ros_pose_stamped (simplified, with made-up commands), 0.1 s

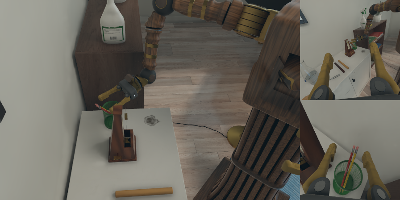R 458 -590 145, 95 -21 -22, -21 -98 1, 73. L 416 41 371, 4 -100 -5, -100 -4 4, 100. Camera 897 -5 837, -56 -46 -68, -65 76 2
right_pose: {position: {x: 0.4582, y: -0.5902, z: 0.1446}, orientation: {x: 0.778, y: -0.077, z: 0.620, w: 0.071}}
right_gripper: {position: 0.0728}
left_pose: {position: {x: 0.4163, y: 0.0407, z: 0.3708}, orientation: {x: 0.532, y: -0.490, z: 0.487, w: 0.490}}
left_gripper: {position: 0.1000}

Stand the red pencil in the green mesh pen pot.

right_pose: {position: {x: 0.4386, y: -0.5814, z: 0.1660}, orientation: {x: 0.775, y: -0.082, z: 0.621, w: 0.089}}
right_gripper: {position: 0.0995}
left_pose: {position: {x: 0.4160, y: 0.0407, z: 0.3708}, orientation: {x: 0.532, y: -0.490, z: 0.487, w: 0.490}}
